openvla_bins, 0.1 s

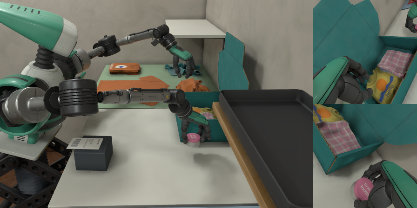R 139 129 1092, 0 92 40, 88 -19 43, 45, tips 15 13 124, 21 73 125, 4 73 126, -12 67 122, -27 88 110. L 123 -131 1330, 9 91 40, -88 -11 46, 20, tips 15 -29 124, 21 -64 125, 4 -64 125, -13 -65 121, -28 -67 109. Base. Camera 1418, 0 -92 -40

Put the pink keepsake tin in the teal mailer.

130 117 126 128 128 128 82 128 128 128 128 128 128 128 128 128 128 128 128 128 128 128 128 128 128 128 128 128 54 128 128 128 128 128 128 128 128 128 128 128 128 128 128 128 128 128 128
